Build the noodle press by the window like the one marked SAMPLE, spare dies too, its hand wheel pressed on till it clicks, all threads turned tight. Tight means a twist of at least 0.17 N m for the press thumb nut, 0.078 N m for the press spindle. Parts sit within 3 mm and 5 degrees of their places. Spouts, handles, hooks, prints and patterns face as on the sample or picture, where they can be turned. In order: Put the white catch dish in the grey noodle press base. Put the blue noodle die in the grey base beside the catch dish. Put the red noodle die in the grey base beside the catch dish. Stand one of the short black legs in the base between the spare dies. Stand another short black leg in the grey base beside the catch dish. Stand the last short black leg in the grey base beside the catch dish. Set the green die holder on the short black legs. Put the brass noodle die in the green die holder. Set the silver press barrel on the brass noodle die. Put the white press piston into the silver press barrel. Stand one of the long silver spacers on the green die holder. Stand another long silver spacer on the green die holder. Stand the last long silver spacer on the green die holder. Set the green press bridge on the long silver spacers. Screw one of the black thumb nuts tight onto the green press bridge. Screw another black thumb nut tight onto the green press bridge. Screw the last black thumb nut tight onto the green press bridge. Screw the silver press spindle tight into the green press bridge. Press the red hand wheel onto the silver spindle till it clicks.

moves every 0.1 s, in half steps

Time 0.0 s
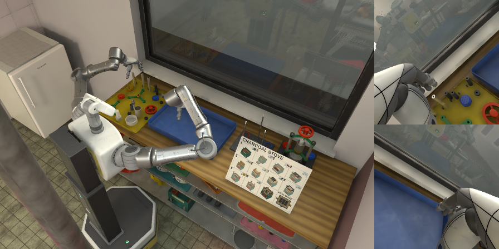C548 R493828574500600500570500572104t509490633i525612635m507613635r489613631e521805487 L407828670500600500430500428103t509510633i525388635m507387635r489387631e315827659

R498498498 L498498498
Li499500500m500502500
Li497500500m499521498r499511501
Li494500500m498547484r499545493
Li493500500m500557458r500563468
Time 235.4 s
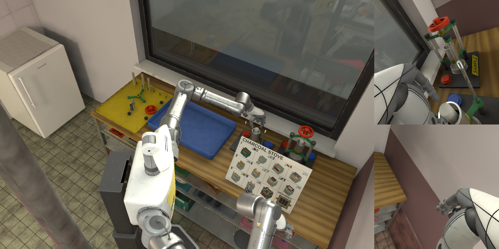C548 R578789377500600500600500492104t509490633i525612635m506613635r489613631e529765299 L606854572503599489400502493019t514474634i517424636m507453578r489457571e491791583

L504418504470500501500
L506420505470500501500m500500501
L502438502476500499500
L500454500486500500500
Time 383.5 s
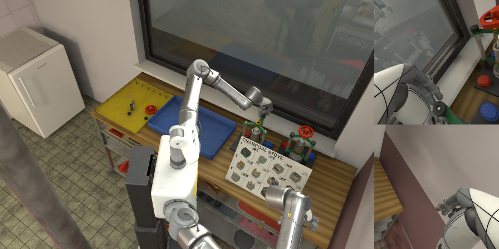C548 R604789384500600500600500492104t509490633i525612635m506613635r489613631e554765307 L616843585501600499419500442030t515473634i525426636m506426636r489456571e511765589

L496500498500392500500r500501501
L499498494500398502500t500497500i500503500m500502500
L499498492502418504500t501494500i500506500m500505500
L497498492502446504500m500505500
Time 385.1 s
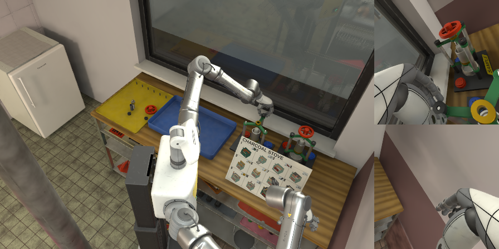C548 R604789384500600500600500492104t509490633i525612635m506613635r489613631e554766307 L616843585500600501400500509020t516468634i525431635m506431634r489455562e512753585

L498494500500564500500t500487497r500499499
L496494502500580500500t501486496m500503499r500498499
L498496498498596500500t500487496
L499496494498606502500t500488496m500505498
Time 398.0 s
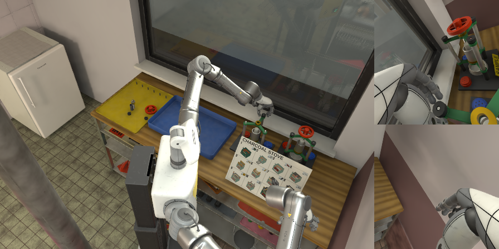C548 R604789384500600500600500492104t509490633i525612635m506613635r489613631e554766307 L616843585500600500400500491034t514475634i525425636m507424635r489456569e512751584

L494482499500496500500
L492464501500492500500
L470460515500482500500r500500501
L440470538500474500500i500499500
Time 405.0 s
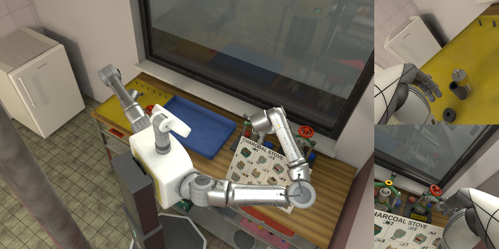C548 R595789491500600500581500558104t509490633i525612635m506613635r489613631e607766400 L389893647500600499573500432043t514479634i525420636m507419635r489457571e389767587

L500522498
L500504496
hold
hold
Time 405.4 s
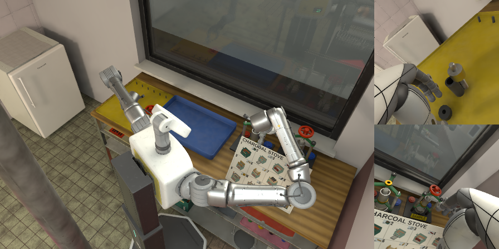C548 R595789491500600500581500558104t509490633i525612635m506613635r489613631e607766399 L389896647500600500573500432043t514479634i525420636m507419635r489457571e390770588

L496508498
L494520497500500498500
L494524497
L496520498t500498500i500502500m500502500
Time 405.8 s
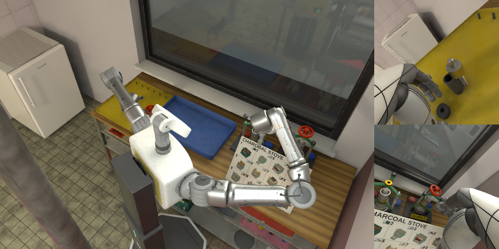C548 R595789491500600500581500558104t509490633i525612635m506613635r489613631e607766400 L388900647501600500573500432043t514479634i525420636m507419635r489457571e390773588

L500514498t501495500i500505500m500505500
L500508498t501495500i500505500
L500502498t501495500i500505500m500505500
Lt501496500i500505500m500505500
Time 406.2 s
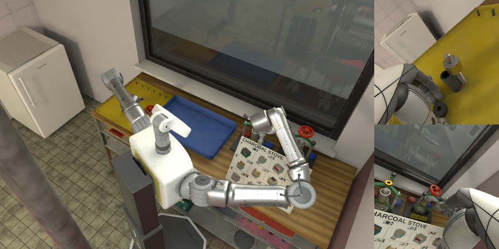C548 R595789491500600500581500558104t509490633i525612635m506613635r489613631e607766400 L388902647501600500573500432032t515474634i525425636m507425635r489457571e391775589

Lt501496500i500505500m500505500
Lt501496500i500506500m500505500
Lt501496500i500506500m500505500
Lt500501500i500501500m500505500
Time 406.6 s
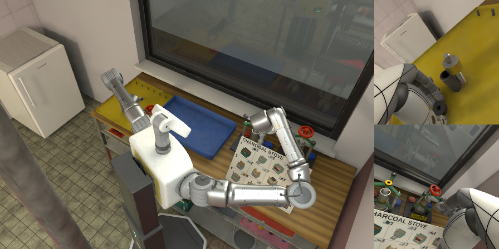C548 R595789491500600500581500558104t509490633i525612635m506613635r489613631e607766400 L388902647501600500573500432023t515470634i526431636m507431635r489457571e391775589

Lt500501500m500505500
Lt501495499i500504499m500502499
Lt502485497i499508498m499504498r500500498
L500496498t502484496i499508498r500500497
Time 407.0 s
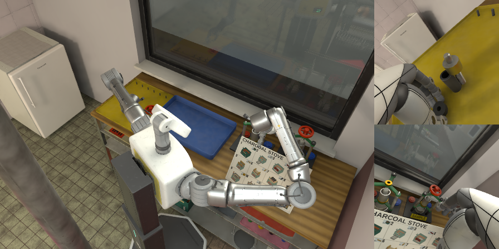C548 R595789491500600500581500558104t509490633i525612635m506613635r489613631e607766400 L388902647501600500573500432021t515470634i526433636m507433635r489457571e391775589

L500478498t502483495i499508497m499506497r500500497
L504456496t501483495i498510497m500507497r500500497
L521432496t501484496r500500497
L543422495500502500500t501484495r500500497
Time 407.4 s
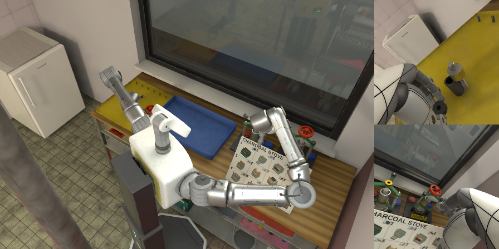C548 R595789491500600500581500558104t509490633i525612635m506613635r489613631e607766400 L390894647501600500573500432019t515469634i526433636m507433635r489457567e390768587

L571434494500510500500t501482495i498511497m500508497r500499497
L593454494500520500500t502480494i498512496m500509496r500499497
L605466493500526500500t502478493i498513496m499510496r500499497
L607470494500528500500t502478493r500499497
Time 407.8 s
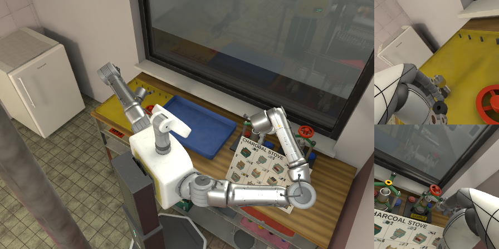C548 R595789491500600500581500558104t509490633i525612635m506613635r489613631e607766400 L408883646500600500564500423019t515469634i526433636m507434635r489456563e390762585

L607472494500530500500t502478493
L606472491500534500500t502478493m500509496r500499498
L608470492500536498500t502478493r500498499
L608470492500536498500t501478493
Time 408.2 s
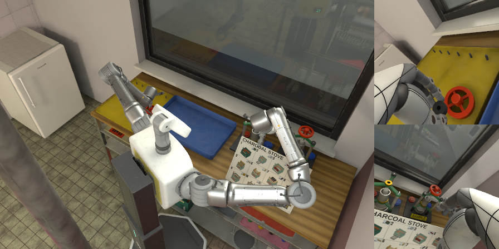C548 R595789491500600500581500558104t509490633i525612635m506613635r489613631e607766400 L431878645500600500544500410019t515469634i526433636m506434635r489454560e391763587

L606472491500536500500t501478492
L602472487500538500500t501478492
L600472485500538498500t501478493
L597474480500538498500t501478493i498513495
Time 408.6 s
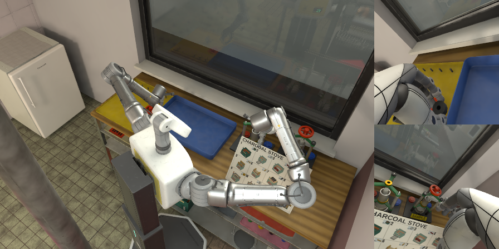C548 R595789491500600500581500558104t509490633i525612635m506613635r489613631e607766400 L453872643500600500518500402019t515468634i526433636m506434635r489453560e394766589

L595472480500538498500t501478493
L591472478500538500500t501478493
L589474474500536500500t501478493e524510517
L588474471500536498500t501478493
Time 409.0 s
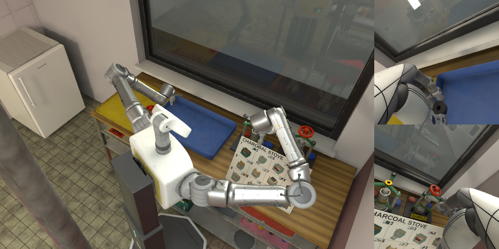C548 R595789491500600500581500558104t509490633i525612635m506613635r489613631e607766400 L473867639499600500491500400019t515469634i526433635m506434635r489453560e398768592

L588472469500538498500t501478493
L582474467500538500500t501478493
L582474465500538498500t501478493
L581474463500538498500t501478493
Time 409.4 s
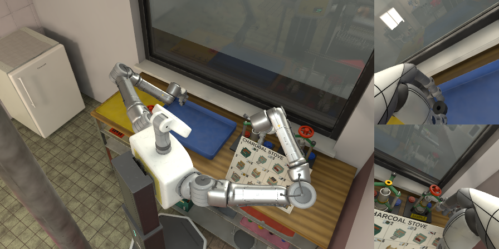C548 R595789491500600500581500558104t509490633i525612635m506613635r489613631e607766400 L491862632500600500464500407019t515469634i526433635m506434635r489453560e402771595

L581474459500538500500t501478493
L579474456500538500500t501478493
L579474454500538498500t501478493
L578474452500536498500t501478493
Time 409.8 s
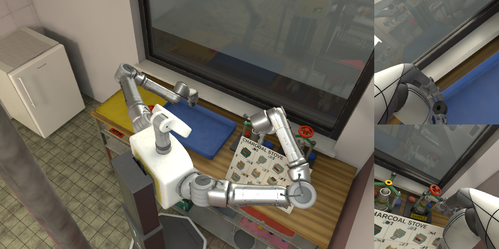C548 R595789491500600500581500558104t509490633i525612635m506613635r489613631e607766400 L508857624500600500439500420019t515469634i526433635m506434635r489453560e409774598

L576474450500536500500t501478493
L576474448500538500500t501478493e548506517
L576474446500538500500t501478493i497513496
L577472444500538500500t501478493
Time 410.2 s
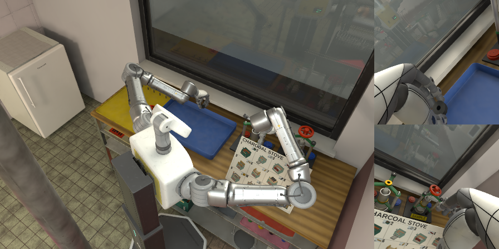C548 R595789491500600500581500558104t509490633i525612635m506613635r489613631e607766400 L524852613500600501420500440019t515469634i526433635m506434635r489453560e418776601

L579472442500538498500t500478493
L579474440500538498500t500478493
L581474440500538500500t500478493
L583472439500536500500t500478493i498514495e581498511
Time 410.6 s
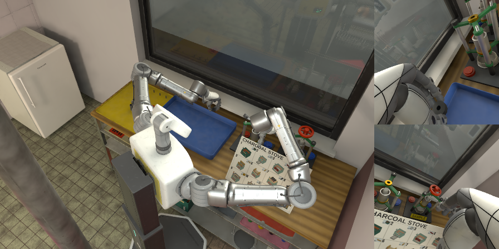C548 R595789491500600500581500558104t509490633i525612635m506613635r489613631e607766400 L541847601500600501407500464019t515469634i526433636m506434635r489453560e431777604

L585470437500536500500t500478493
L587470437500536500500t500478493
L588470435498536498500t500478493
L585470437498532498500t500478493
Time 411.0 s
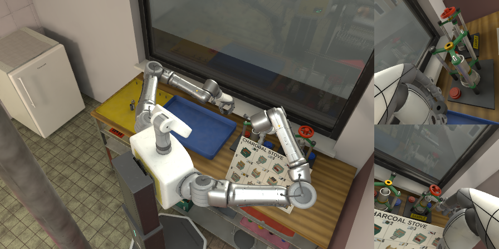C548 R595789490500600500581500558104t509490633i525612635m506613635r489613631e607766400 L560842588500600500400500490019t515469634i526433636m506434635r489453560e449776605

L585470437500530498500t500478493
L585470437500530500500t500478493e600490485
L583470439500526500500t500478493e597488480
L574474446500522498500t500478493e583490479
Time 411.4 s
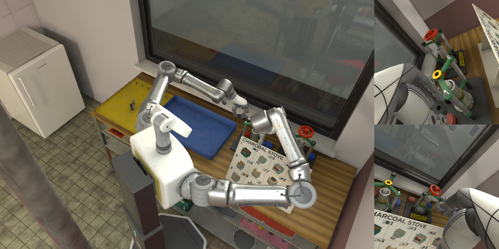C548 R595789491500600500581500558104t509490633i525612635m506613635r489613631e607765400 L576836577500600500400500510019t515469634i526433636m506434635r489453560e468774602

L548496463500514498500t500478493
L522514482t500478493
L503516494t500478493
Lt500478493
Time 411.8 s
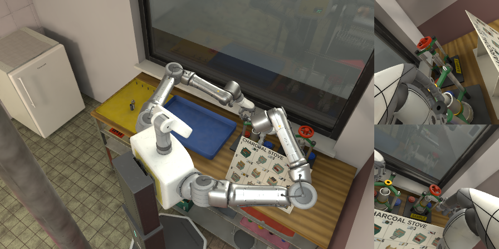C548 R595789490500600500581500558104t509490633i525612635m506613635r489613631e607766400 L586837570500600500402500518019t515469634i526433636m506434635r489453560e476775600

Lt500478493m500508497
Lt500478493
Lt500478493
Lt500478493
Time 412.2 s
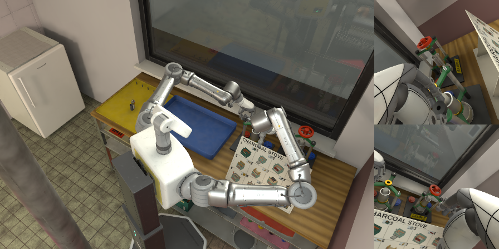C548 R595789490500600500581500558104t509490633i525612635m506613635r489613631e607766400 L585837570500600500402500518019t515469634i526433636m507434635r489453560e476775600

Lt500478493
L496498502t499478493
Lt499478493
Lt499478493
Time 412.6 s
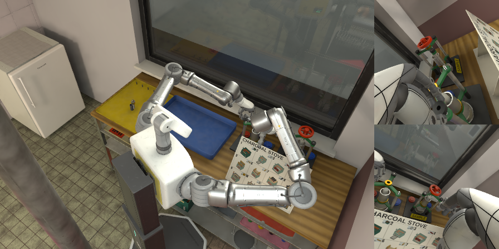C548 R595789490500600500581500558104t509490633i525612635m506613635r489613631e607766400 L585837570500600500402500518019t515469634i526433636m507434635r489453560e476775600

Lt499478493
Lt499478493
L500500500t499478493i497514495
L504502502498500498500t499478493
L506506505494500497500t499478493
L506506505494500497500t499478493
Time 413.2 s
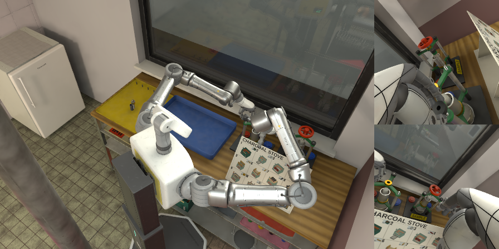C548 R595789490500600500581500558104t509490633i525612635m506613635r489613631e607766400 L587838571501600498402502518019t515469634i526433636m507434635r489453560e476776600

L502504504496500498500t499478493
L500500502t499478493
Lt499478493
L498498498t499478493
Lt499478493
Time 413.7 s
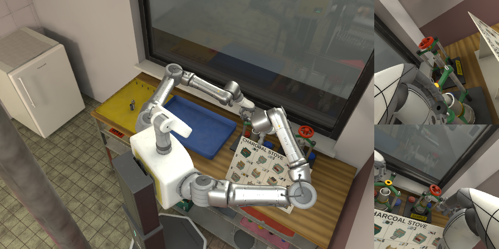C548 R595789490500600500581500558104t509490633i525612635m506613635r489613631e607766400 L587839571502600497402503518019t515469634i526433636m507434635r489453560e476777600

L498502498t499478493
L498506500t499478493
L496510500498500500500t499478493
L496512498t499478493
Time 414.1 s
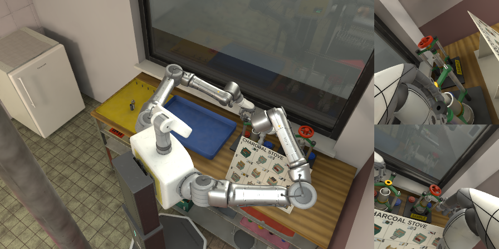C548 R595789490500600500581500558104t509490633i525612635m506613635r489613631e607766400 L587840571502600496402503518019t515469634i526433636m507434635r489453560e476778601

L498512498t499478493
L498512500t499478493
L498510500t499478493
Lt499478493
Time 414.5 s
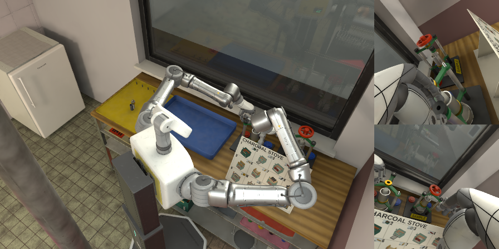C548 R595789490500600500581500558104t509490633i525612635m506613635r489613631e607766400 L587843571502600496402503518019t515469634i526433636m507434635r489453560e476780601

Lt499478493
Lt499478493
Lt499479493
L496500498504500500500t498481494i498513495m500507497
L498498498508500503500t498483495m500506497
L498498498508510503500t499491498i499506498m500503499
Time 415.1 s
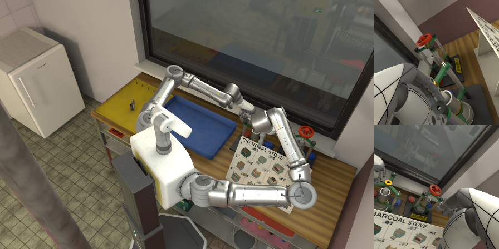C548 R595789490500600500581500558104t509490633i525612635m506613635r489613631e607766400 L587843571501600498402502518019t515469634i526433635m507434635r489453560e477780600

L498500498504528502500t500499500i499500500m500501500
L496500500502550502500t500499500
L498500502502570502500i500501500m500501500
L498500502500582500500
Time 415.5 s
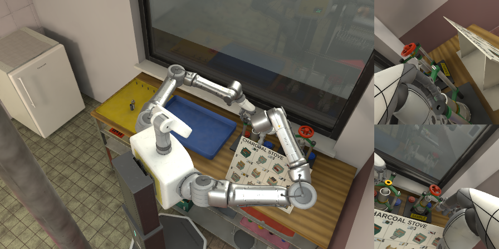C548 R595789490500600500581500558104t509490633i525612635m506613635r489613631e607766400 L587843572500600501413499549022t515470634i526431636m507433636r489453560e480778599

L498500498500590500500
L498500498500594500500
L496500498500596502500i499504499
L496500498500596502500m500502499e602518437
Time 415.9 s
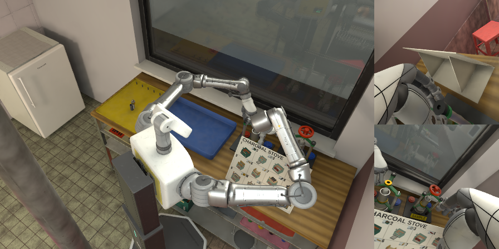C548 R595789490500600500581500558104t509490633i525612635m506613635r489613631e607766400 L587843571501600500462500592022t515470634i526431636m507433636r489453560e494786592

L496500500500596502500t501497499i499504499
L496498500502588502500t500501499i499501499m500498499
L496500500502570502500t499504499i499496499m500493499r500501502
L496498500502540502500t499505499i499495499m499491499r500502505
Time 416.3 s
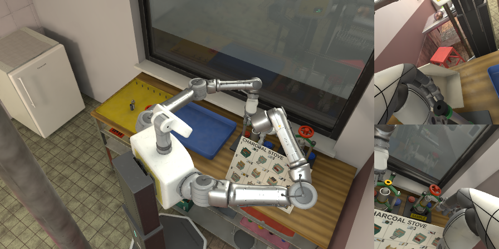C548 R595789490500600500581500558104t509490633i525612635m506613635r489613631e607765400 L588843571501600499523501597025t515472633i525430635m507431634r489453561e512787579

L494498501504496502500t499504500i500495499m500494500r500501506
L494498501504456500500t500500501i500497500m500498501r500501506e466498535
L494498503502422500500i501499501r500501505
L494496503500404500500r500502504e408494570
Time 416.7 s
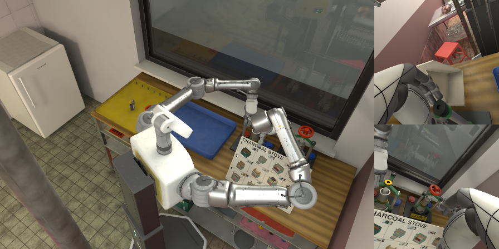C548 R595789490500600500581500558104t509490633i525612635m506613635r489613631e607766400 L588843571500600501499499600033t515474634i525425635m507425635r489455568e505786584

L496496504498396498500m500501500r500501503
L496498502498394498500
L496498500498396498500e419470543
L496498500500400496500
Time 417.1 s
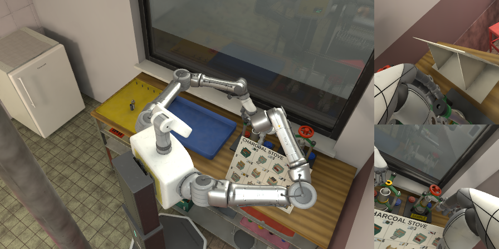C548 R595789490500600500581500558104t509490633i525612635m506613635r489613631e607765399 L587843572498600501431498572032t515473634i526425636m507426635r489456571e486781597

L496498498500408496500
L497500494498416496500e471494511
L499498494498412496500e479554510
L496498498498402498500
